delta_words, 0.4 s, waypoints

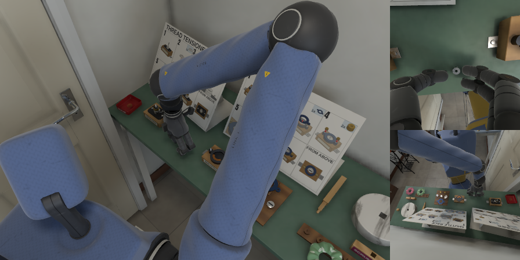R -119 903 702, 1 100 0, 58 0 -82, 26, tips 0 -25 158, 15 23 160, -15 24 160. Base. Camera 930, -5 76 65, 100 6 0

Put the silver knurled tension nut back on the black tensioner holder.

R down 23 tipaway 0 close 1t500500500i500500500m500500500 B500500500
